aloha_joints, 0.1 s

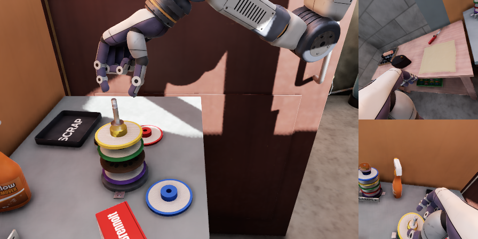R joints 1 13 11 114 0 -77 55, 524 -367 214, 33 24 -92, 59 -81 0, 25, tips 15 18 124, 15 74 125, 6 43 74, -10 40 66, -21 39 59. L joints 3 24 -16 125 10 -85 26, 466 208 216, 0 0 -100, -100 0 0, 96, tips 15 12 123, 21 -106 124, 4 -106 125, -13 -107 122, -28 -104 102. Torso joints 894. Base. Camera 663 61 410, -45 -73 -52, -85 53 -1
[0.053, 0.427, -0.278, 2.186, 0.179, -1.491, 0.461, 1.00, 0.015, 0.012, 0.123, 0.021, -0.106, 0.124, 0.004, -0.106, 0.125, -0.013, -0.107, 0.122, -0.028, -0.104, 0.102, 0.024, 0.226, 0.196, 1.996, -0.005, -1.343, 0.961, 0.27, 0.015, 0.018, 0.124, 0.015, 0.074, 0.125, 0.006, 0.043, 0.074, -0.010, 0.040, 0.066, -0.021, 0.039, 0.059, 0.894, 0.000, 0.000, 0.000]

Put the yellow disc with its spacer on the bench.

[0.052, 0.428, -0.277, 2.187, 0.180, -1.490, 0.460, 1.00, 0.015, 0.012, 0.123, 0.021, -0.106, 0.124, 0.004, -0.106, 0.125, -0.013, -0.107, 0.122, -0.028, -0.104, 0.102, 0.002, 0.205, 0.210, 1.911, -0.032, -1.224, 0.986, 0.29, 0.015, 0.017, 0.124, 0.015, 0.077, 0.125, 0.006, 0.043, 0.075, -0.010, 0.040, 0.067, -0.021, 0.039, 0.059, 0.894, 0.000, 0.000, 0.000]
